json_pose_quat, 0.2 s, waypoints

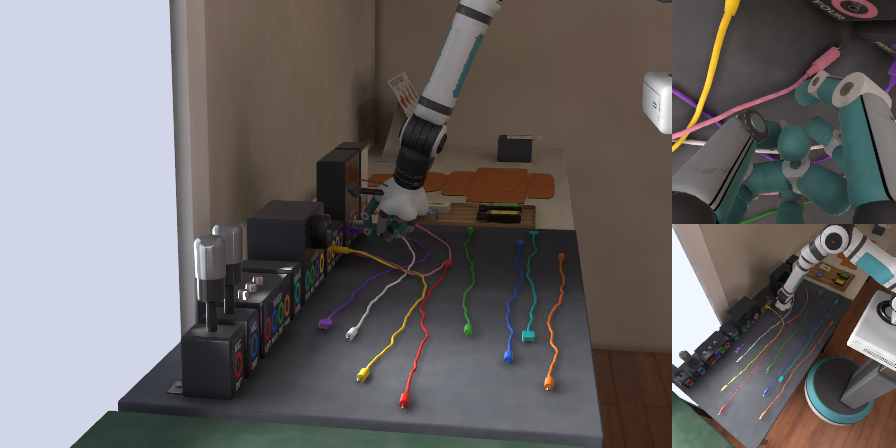R 641 4 43, 30 -34 -89, -53 -84 14, 26, tips 0 15 123, 27 -8 147, 17 23 147, 15 -12 101, 23 8 78. Base. Camera 359 1984 519, 19 -96 -21, -98 -19 0
{"arm": {"position": [0.641, 0.004, 0.043], "rotation": [0.128, 0.939, -0.254, 0.195], "gripper": 0.026, "thumb": [0.000, 0.015, 0.123], "index": [0.027, -0.008, 0.147], "middle": [0.017, 0.023, 0.147], "ring": [0.015, -0.012, 0.101], "little": [0.023, 0.008, 0.078]}, "base": [0.000, 0.000, 0.000]}

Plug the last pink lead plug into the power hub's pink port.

{"arm": {"position": [0.644, 0.013, 0.031], "rotation": [0.120, 0.933, -0.298, 0.164], "gripper": 0.036, "thumb": [0.000, 0.028, 0.101], "index": [0.026, -0.008, 0.147], "ring": [0.012, -0.017, 0.094], "little": [0.019, 0.006, 0.093]}}
